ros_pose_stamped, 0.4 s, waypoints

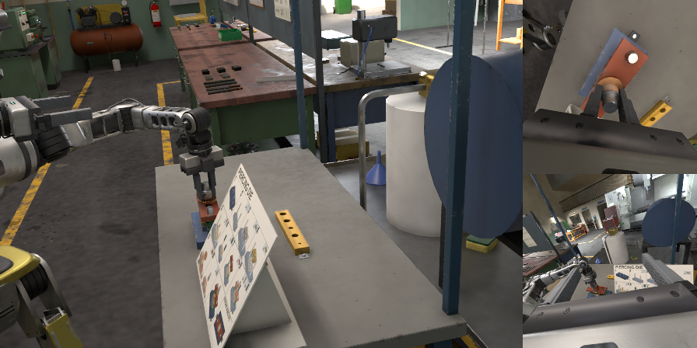R 362 87 476, 38 92 -7, 92 -38 -4, 110. L 302 494 120, -1 1 -100, 45 89 0, 28. Base. Camera 1218 -551 703, -53 76 -37, 84 54 -9
right_pose: {position: {x: 0.3619, y: 0.0866, z: 0.4760}, orientation: {x: -0.616, y: -0.395, z: -0.557, w: 0.393}}
right_gripper: {position: 0.1100}
left_pose: {position: {x: 0.3018, y: 0.4941, z: 0.1204}, orientation: {x: -0.229, y: -0.973, z: -0.002, w: 0.003}}
left_gripper: {position: 0.0280}
base: {forward: 0.0000, left: 0.0000, turn_left: 0.000}

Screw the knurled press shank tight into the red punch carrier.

left_pose: {position: {x: 0.3017, y: 0.4941, z: 0.1203}, orientation: {x: -0.301, y: -0.954, z: -0.003, w: 0.003}}
left_gripper: {position: 0.0000}
